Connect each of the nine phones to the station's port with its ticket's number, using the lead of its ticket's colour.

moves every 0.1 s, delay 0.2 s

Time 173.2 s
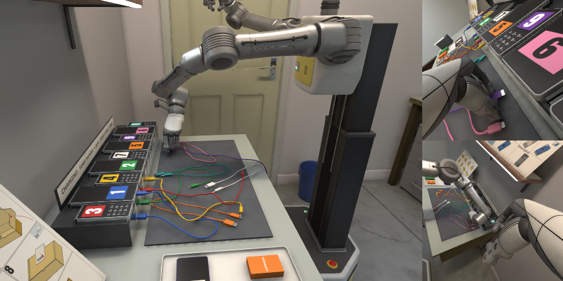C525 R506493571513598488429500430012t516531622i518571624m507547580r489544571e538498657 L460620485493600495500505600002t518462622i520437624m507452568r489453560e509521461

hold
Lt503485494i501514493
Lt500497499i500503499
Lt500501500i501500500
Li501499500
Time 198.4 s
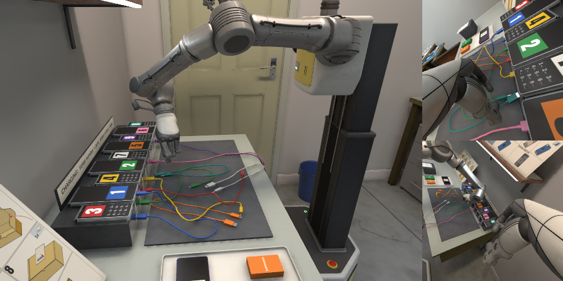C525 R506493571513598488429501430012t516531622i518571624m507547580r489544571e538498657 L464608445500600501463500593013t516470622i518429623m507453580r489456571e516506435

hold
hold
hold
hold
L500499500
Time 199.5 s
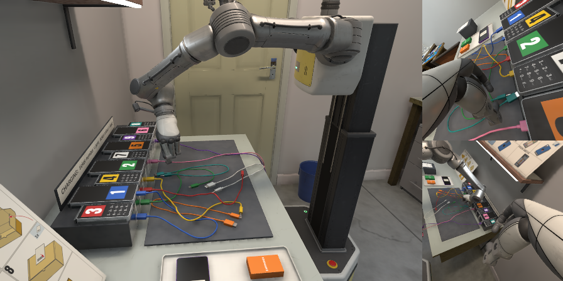C525 R506493571513598488429500430012t516531622i518571624m507547580r489544571e538498657 L464608445500600500463500593013t516470622i518429623m507453580r489456571e515508435

L506522490497515502500t500498500i500502500m500500501r500501500e499505502
L504520493498509501500t500495499i500504499m500501500r500500499
L501513497t499503502i499498502m500500502r500500501
L501507500i500499501
hold
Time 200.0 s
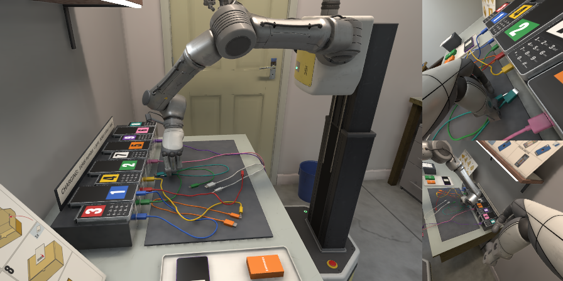C525 R506493571513598488429500430012t516531622i518571624m507547580r489544571e538498657 L466619440497600495488504599004t517463621i518434622m507453580r489457571e515509434

L501500500t499503501
Lt499504501
Lt499504501
Lt500501501i500501500
Lt500497501i500505500
L501501501
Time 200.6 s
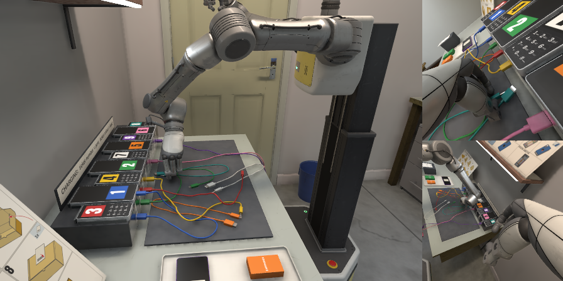C525 R506493571513598488429500430012t516531622i518571624m507547580r489544571e538498657 L466620440497600495489504599005t517464622i518433624m507453581r489457571e515510435

L501501500t501496500i501505500
Lt501495500i501505500
Li501505500
Lt500495499i500505498m500500499
Lt501486494i502514493m500500497r500500497
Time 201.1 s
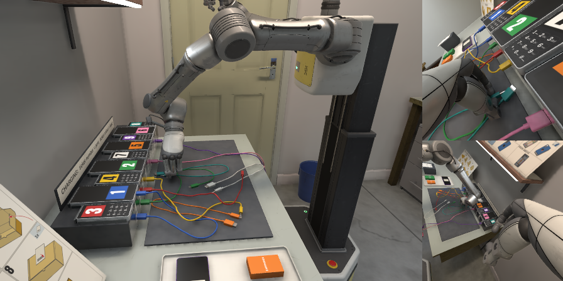C525 R506493571513598488429500430012t516531622i518571624m507547580r489544571e538498657 L466620441497600495489505599000t518461622i519437624m507453581r489457571e515510435

Lt503477489i505522487m500500496
Lt503475488i505523486r500500497
Lt503476488m500500497r500500497
Lt503476489m500500497r500500497
L501501500t503477489m500500497r500500497
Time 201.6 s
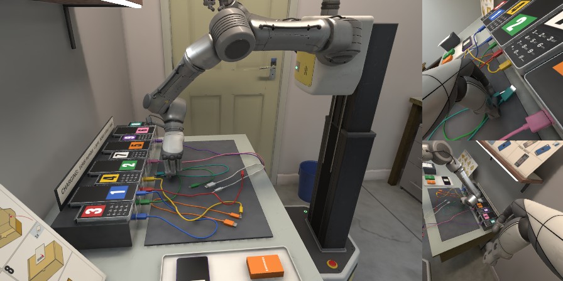C525 R506493571513598488429500430012t516531622i518571624m507547580r489544571e538498657 L466621440497600495489505599000t518459622i519440623m507453577r489457568e515510435

Lt503476489m500500497r500499497
L501500500t503476489m500500497r500499497
L501497499t503476489m500500497r500499497
L501493499t503477489m500500497
L501487500t503477489m500500497r500499498
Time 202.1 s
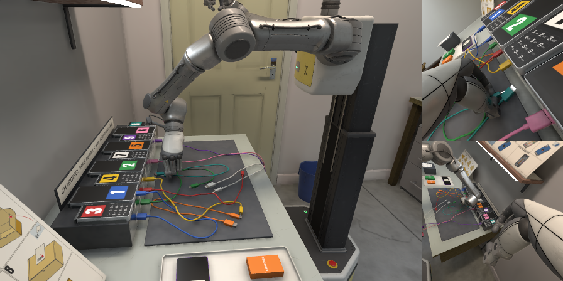C525 R506493571513598488429500430012t516531622i518571624m507547580r489544571e538498657 L466621441497600495489505599000t518458622i519440623m507453572r489456563e515511435

L501483500t503477489m500499498
L502488500t503477489r500498499
L502495500t503477489m500499499
Lt503477489
Lt503477489
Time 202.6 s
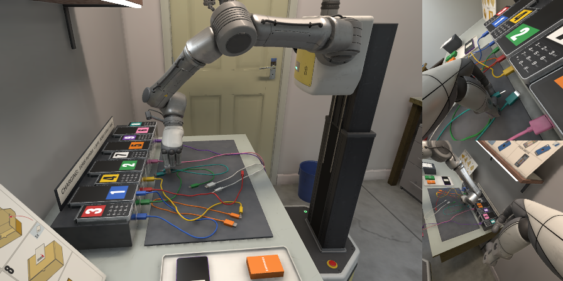C525 R506493571513598488429500430012t516531622i518571624m507547580r489544571e538498657 L466615440497600495489505599000t518458622i519440623m507452568r489454560e516507434

L501497500t503477489
L501486500t503477489
L501472501t503477489
L501460507t503477489
L500452514t503477489
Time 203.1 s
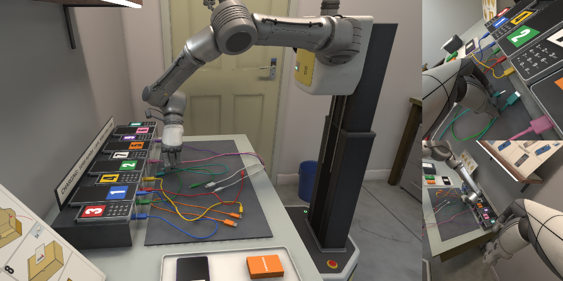C525 R506493571513598488429500430012t516531622i518571624m507547580r489544571e538498657 L466613440497600495488505599000t518458622i519440623m507451568r489453560e516505433

L499450523501499500500t503477489
L499454531t503477489
L498466541501499501500t503477489
L497478549t503477489
L496489555501499500500t503477489e486501540
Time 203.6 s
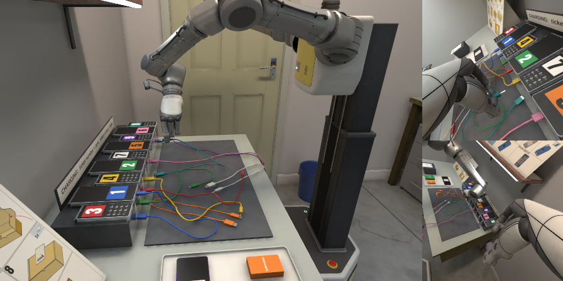C525 R506493571513598488429500430012t516531622i518571624m507547580r489544571e538498657 L465589450497600496488503599000t518458622i519440623m507451568r489453560e519490434

L496496556501499501500t503477489
L497499556501499501500t503477489
L497500557t503477489
L497501556501499501500t503477489
L497505555t503477489
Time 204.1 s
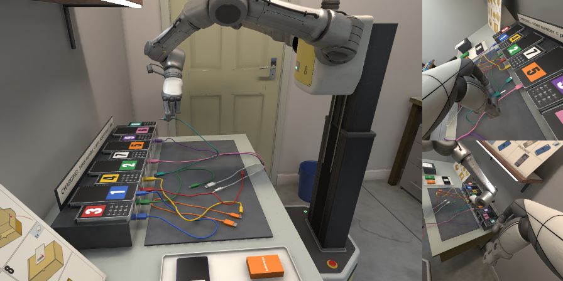C525 R506493571513598488429500430012t516531622i518571624m507547580r489544571e538498657 L463583479495600497486502599000t518458622i519440623m507451568r489453560e513490453

L498517550502499501500t503477489
L498529543t503477489
L496537532t503477489
L494538522501500502500t503477489
L489529510t503477489
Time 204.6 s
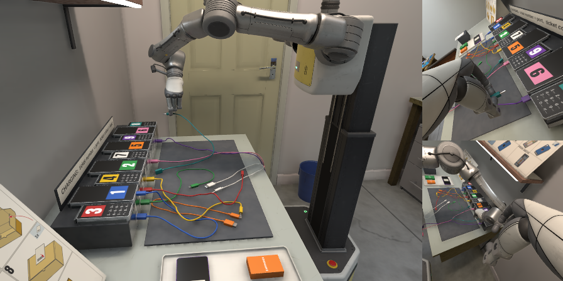C525 R506493571513598488429500430012t516531622i518571624m507547580r489544571e538498657 L460590507495600499484501599000t518458622i519440623m507451568r489453560e509501476

L485516501t503477489
L490505497501500501500t503477489
Lt503477489
L501499498t503477489
Lt503477489
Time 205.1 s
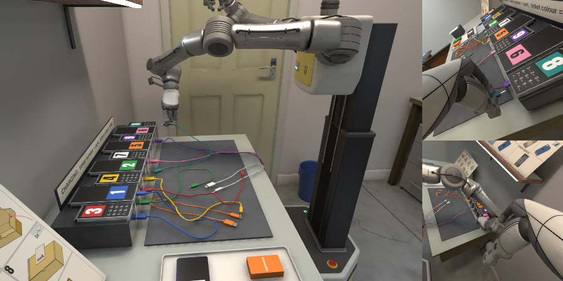C525 R506493571513598488429500430012t516531622i518571624m507547580r489544571e538498657 L454603513494600499483500599000t518458622i519440623m507451568r489453560e509514486

Lt503477489
Lt503477489
Lt503477489
Lt503477489
L501498498t503477489
Lt503477489
Lt503477489
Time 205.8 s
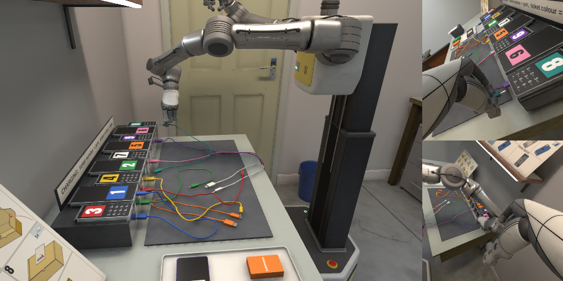C525 R506493571513598488429500430012t516531622i518571624m507547580r489544571e538498657 L454603513493600500484499599000t518458622i519440623m507451568r489453560e509514486

Lt503477489
L501499499t503477489
L499499498t503477489
L497499498t503477489
L497499498t503477489
L497499498t503477489
L498499498t503477489
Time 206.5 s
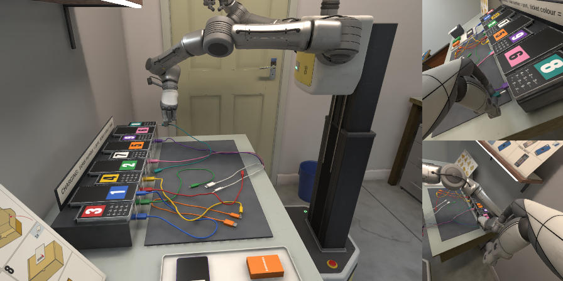C525 R506493571513598488429500430012t516531622i518571624m507547580r489544571e538498657 L453603513493600500484499599000t518458622i519440623m507451568r489453560e509514486

L498499498t503477489
L498499498t503477489
L498499499t503477489
L499499499t503477489
L498499498t503477489
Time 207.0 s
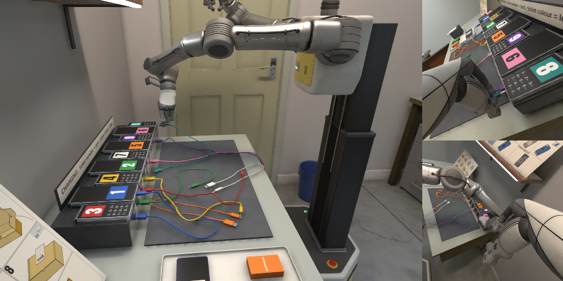C525 R506493571513598488429500430012t516531622i518571624m507547580r489544571e538498657 L451603512493600500484499599000t518458622i519440623m507451568r489453560e509516487

L497499498t503477489
L496499498t503477489
L495499498t503477489
L495500499t503477489
L495499498t503477489
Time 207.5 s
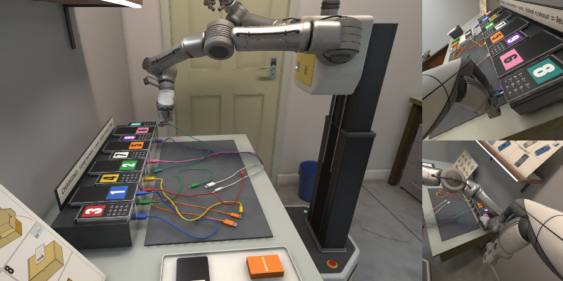C525 R506493571513598488429500430012t516531622i518571624m507547580r489544571e538498657 L449603512493600500484499599000t518458622i519440623m507451568r489453560e509517488

L502499498t503477489
Lt503477489
L501500499t503477489
Lt503477489
Lt503477489
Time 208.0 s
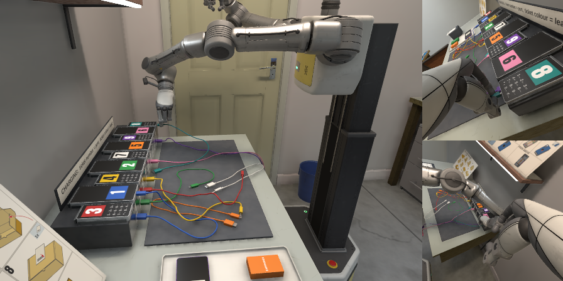C525 R506493571513598488429500430012t516531622i518571624m507547580r489544571e538498657 L449603512493600500484499599000t518458622i519440623m507451568r489453560e509517489

Lt503477489
Lt503477489
L500499498t503477489
L499499498t503477489
L497499498t503477489
L496499498t503477489
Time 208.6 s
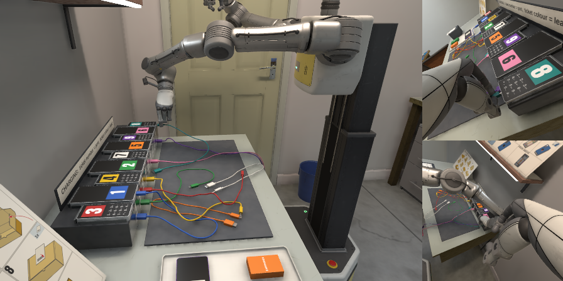C525 R506493571513598488429500430012t516531622i518571624m507547580r489544571e538498657 L449603512493600500484499599000t518458622i519440623m507451568r489453560e509518489

L494499498t503477489
L493499497t503477489
L493499497t503477489
Lt503477489
L497498498500500501500t503477489
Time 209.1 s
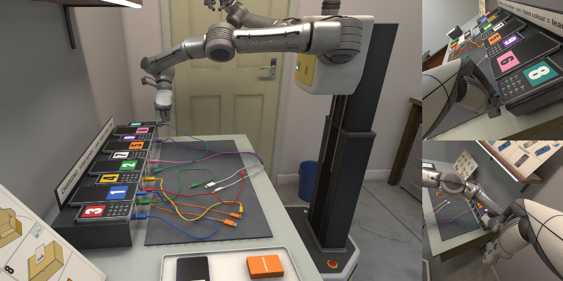C525 R507493571513598488429500430012t516531622i518571624m507547580r489544571e538498657 L447603512493600500484499599000t518458622i519440623m507451568r489453560e510519490

Lt503477489
Lt503477489
Lt501487495i502513493
L500498498t500499500i500502500
L501498499t500501500i500499500
hold
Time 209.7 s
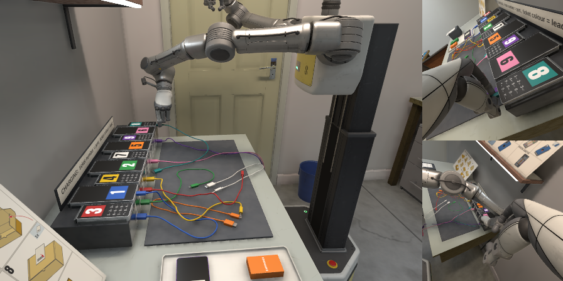C525 R507493571513598488429500430012t516531622i518571624m507547580r489544571e538498657 L447603512493600500484499599000t518458622i519439624m507451568r489453560e510519490

L501499499t500500499i500500499
Lt500501499i500500499
Lt500504499i500497499
Lt499506500i499495499m500501505r500502505
Lt499504501m500501506r500503507
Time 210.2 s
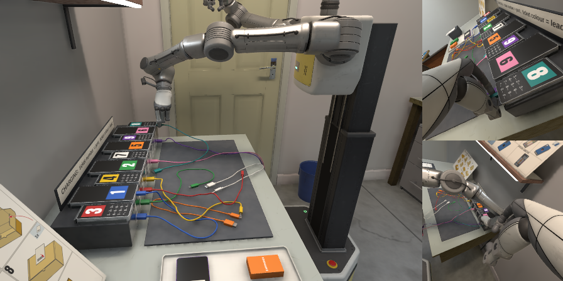C525 R506493571513598488429500430012t516531622i518571624m507547580r489544571e538498657 L447603512493600500484499599001t518461622i519437624m507451568r489453560e509518490

L503499498m499500506r500503507
Li500500501m499500507r500501506
hold
Lm500500502
Lm500500502r500500501
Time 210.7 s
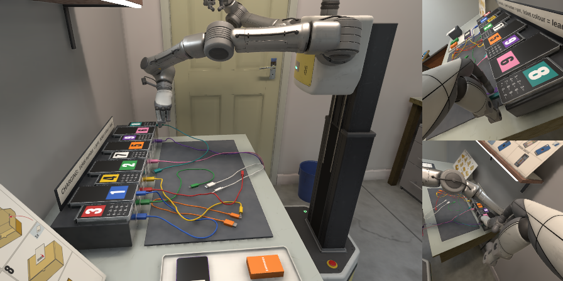C525 R506493571513598488429500430012t516531622i518571624m507547580r489544571e538498657 L447603512493600500484499599007t517466622i518432624m507453577r489456569e509518489

L502498499m500500502
L507489499
L512479499
L521474493500499500500m500500501
L527475483501498499500
L522482464502497498500
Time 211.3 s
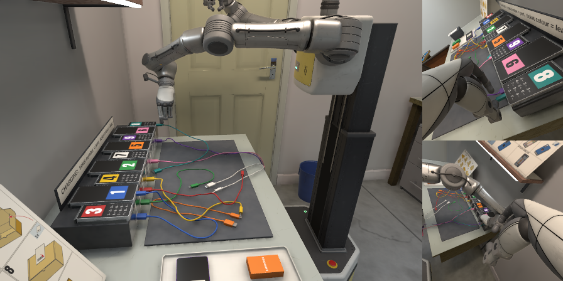C525 R506493571513598488429500430012t516531622i518571624m507547580r489544571e538498657 L450598512492600500484499599007t517466622i518432624m507453579r489456571e509513487

L512492450502496498500
L505498462501497498500
L502500484
hold
hold
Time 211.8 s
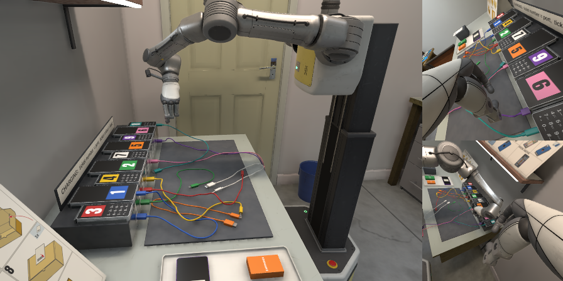C525 R506493570513598488429500430012t516531622i518571624m507547580r489544571e538498657 L458592495494600502479497598007t517466622i518432624m507453580r489456571e509501467

hold
hold
L501500497
L500500497
hold
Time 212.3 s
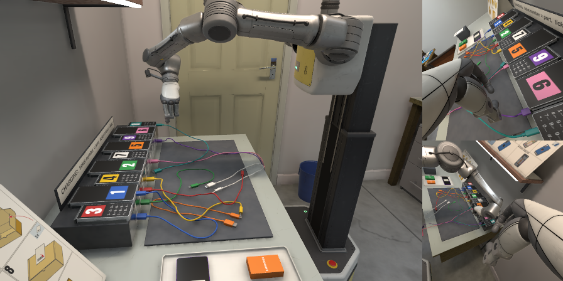C525 R506493571513598488429500430012t516531622i518571624m507547580r489544571e538498657 L458592496494600501479498598007t517466622i518432624m507453580r489456571e509501467

hold
hold
hold
L503499474501498500500t500498500i500502499
L505499449502496499500t501495499i501505498m500500498r500500499
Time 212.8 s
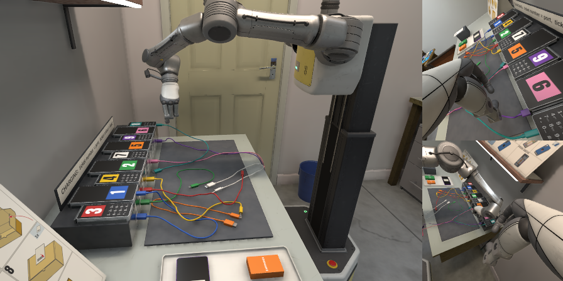C525 R506493571513598488429500430012t516531622i518571624m507547580r489544571e538498657 L458592495494600501479498598007t517466622i518432624m507453580r489456571e509501466

L507499437503496498500t500499500i500502500m500500501r500500501
L507501437502496498500m500500501r500500501
L506507440502495499500
L505516446502495499500
L504530457502496499500e504519479
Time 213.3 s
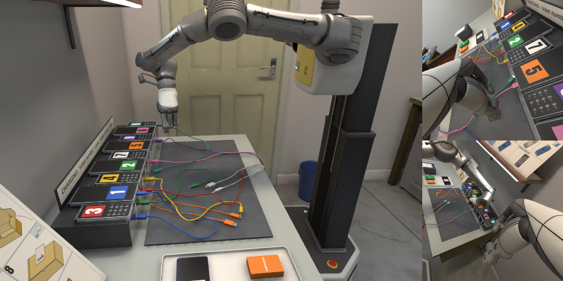C525 R506493571513598488429500430012t516531622i518571624m507547580r489544571e538498657 L460593469496600504472495596004t517464622i519434624m507453580r489456572e512498447

L503544469502497499500
L502547484501498499500
L501543496
L501532502
L501520502
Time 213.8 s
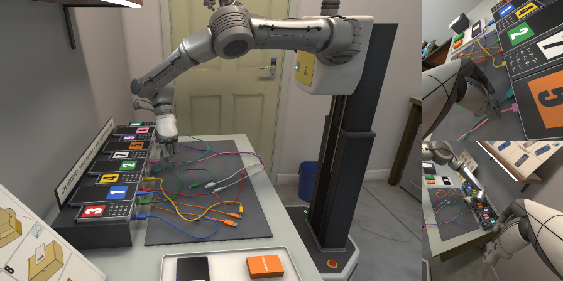C525 R506493571513598488429500430012t516531622i518571624m507547580r489544571e538498657 L461612452498600508466492594004t517464622i518434624m507453580r489456572e515509436

L502509501
Lt500501500
hold
hold
L501501500i500502500
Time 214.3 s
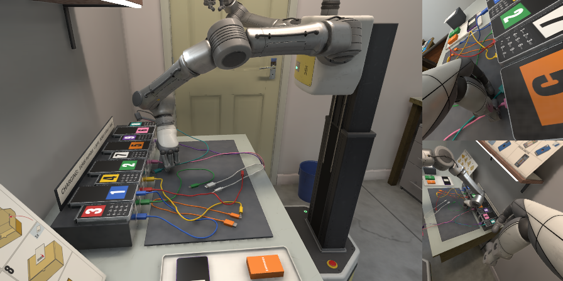C525 R506493571513598488429500430012t516531622i518571624m507547580r489544571e538498657 L461620453498600508466492594004t517464622i518434624m507453580r489456572e514516438

L501501500t500497501i500505500
Li501505500
Lt501496501i501506500
Lt501495500i501506500
Lt501495500i500505500
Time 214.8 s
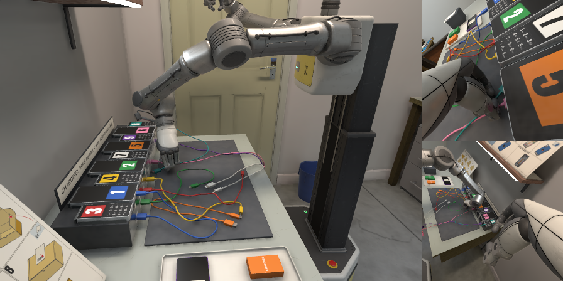C525 R506493571513598488429500430012t516531622i518571624m507547580r489544571e538498657 L461620453497600508466492594000t518462622i519438624m507453580r489456572e514516438

L501499500t501495500i500505499
L502496499t501495500i501505499
L505494494t501494499i501505498
L508494488t500498499i500502499
L512496483t501489495i502510494m500500498r500500498
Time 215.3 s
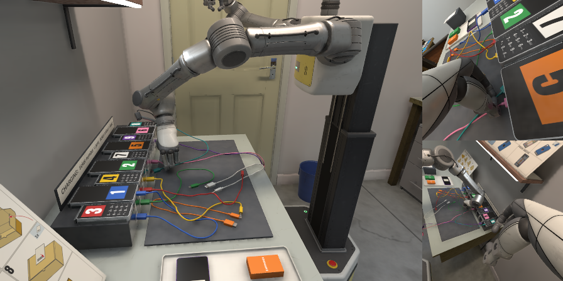C525 R506493571513598488429500430012t516531622i518571624m507547580r489544571e538498657 L462619453498600507467492594000t518458623i520444625m507453580r489456572e514516438

L514498480t502480491i504518488m500500496r500500497
L512501481t503474487i505524483r500500497
L509503485t503475487m500500497r500500497
L506502492t503475487i505523483m500500497r500500497
Lt503475487m500500497r500500497
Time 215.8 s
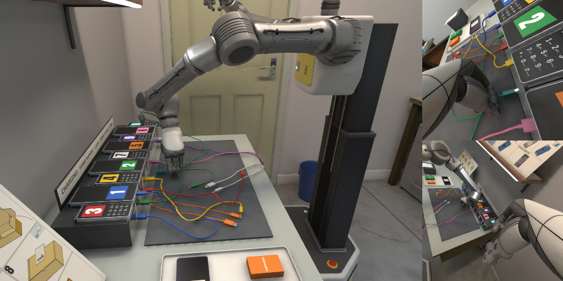C525 R506493571513598488429500430012t516531622i518571624m507547580r489544571e538498657 L467619444497600507467492594000t518456623i520445624m507453577r489456569e517512431

Lt503475487m500500497r500500497
Lt503475487m500500497r500499497
L501499500t503475487m500500497r500499497
Lt503475487m500500497r500499497
Lt503475487m500500497
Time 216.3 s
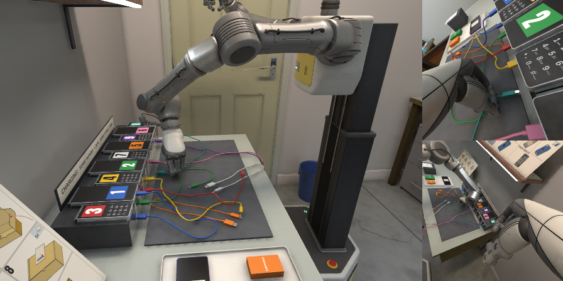C525 R506493571513598488429500430012t516531622i518571624m507547580r489544571e538498657 L468619442498600507467492594000t518456623i520445624m507453572r489456564e518512429

L501499501t503475487m500499498r500499498
Lt503475487m500499498
L501499501t503475487m500499499r499499499
Lt503475487
Lt503475487r500499500
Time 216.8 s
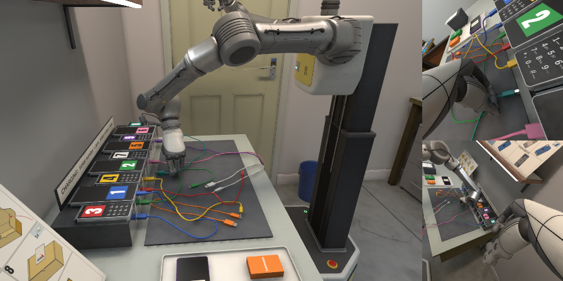C525 R506493571513598488429500430012t516531622i518571624m507547580r489544571e538498657 L468619443498600507467492594000t518456623i520445624m507452568r489454560e518513429

Lt503476487i505522483
Lt501487493i502512491m500500502r500501503
Lt499503498i499495497m500501505r500501505
Lt498512499i497486499m500503509r500503508
Lt498514500i497484501m500502509r500503508
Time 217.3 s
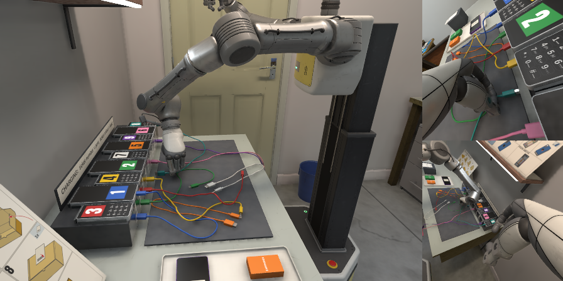C525 R506493571513598488429500430012t516531622i518571624m507547580r489544571e538498657 L468619443498600507467492594000t518456622i521444624m507452569r489454562e518513429

Lt498511501i498488502m500500503r500501505
Lt499504501i499496501m500500502r500500503
Li499500500m500499503
Li500501500
hold
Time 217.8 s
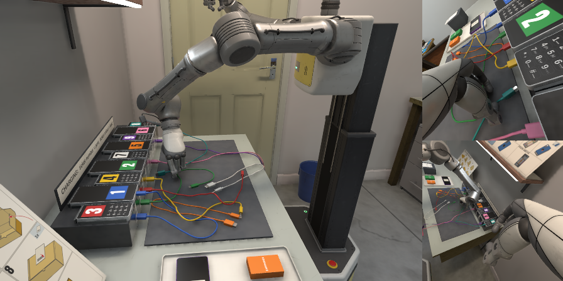C525 R506493571513598488429500430012t516531622i518571624m507547580r489544571e538498657 L468619443498600507467492594013t516470622i518428624m507454578r489457571e518513429

hold
L501498500
L501495500
L501491500
L501488500
L501485500
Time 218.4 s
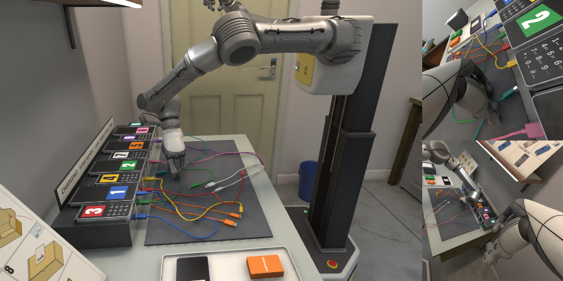C525 R506493571513598488429500430012t516531622i518571624m507547580r489544571e538498657 L468618443498600507467492594013t516470623i518429624m507453581r489457571e518512429

L501486500
L501491499
hold
hold
hold
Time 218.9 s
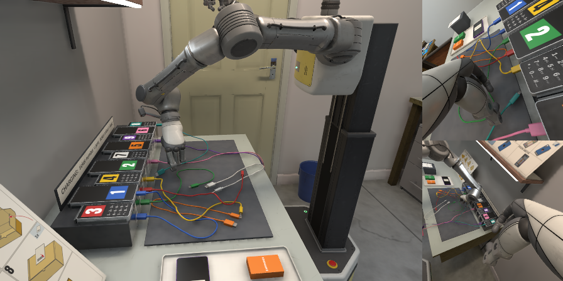C525 R506493571513598488429500430012t516531622i518571624m507547580r489544571e538498657 L468612443498600507467492594013t516470623i518429624m507453581r489457571e519508428

hold
L502499500
hold
hold
hold
